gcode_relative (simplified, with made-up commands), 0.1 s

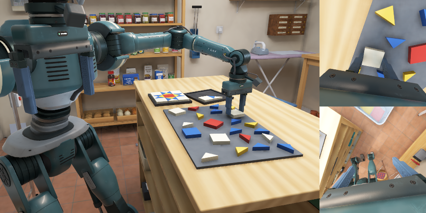R 356 -217 253, 0 0 -100, 0 -100 0, 110. L 482 459 34, 0 0 -100, -58 -82 0, 52. Base. Camera 725 -475 376, -51 79 -33, 84 54 -2

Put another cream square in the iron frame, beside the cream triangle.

T2 G91 G1 X-5.2 Y10.1 Z8.6 A0.0 B0.0 C0.2 S44.6
